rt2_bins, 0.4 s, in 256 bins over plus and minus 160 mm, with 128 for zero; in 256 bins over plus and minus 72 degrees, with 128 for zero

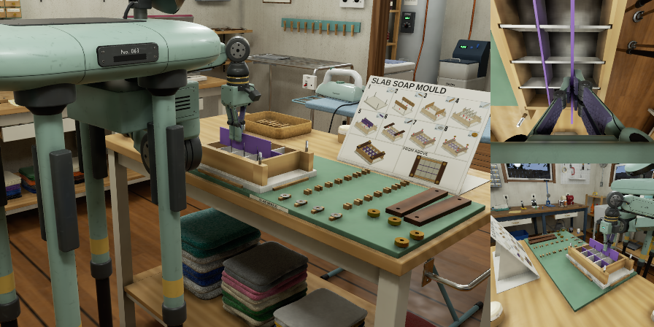R 559 99 964, 1 0 -100, -100 9 -1, 3. Base. Camera -531 -917 1354, 71 64 -31, 67 -74 1

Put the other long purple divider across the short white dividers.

0 128 128 103 128 128 128 255 128 128 128
